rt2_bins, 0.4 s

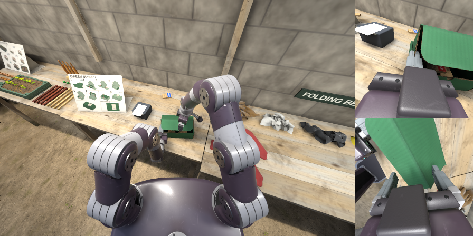R 501 -35 997, 20 7 -98, 93 -34 16, 94. L 514 109 921, 99 -3 -14, -3 -100 1, 2. Base. Head 0 51. Camera 18 1 1647, 62 0 -78, 0 -100 0

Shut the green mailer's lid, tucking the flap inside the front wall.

0 140 131 116 116 149 180 1 128 128 128 128 128 128 254 128 128 128 128 128
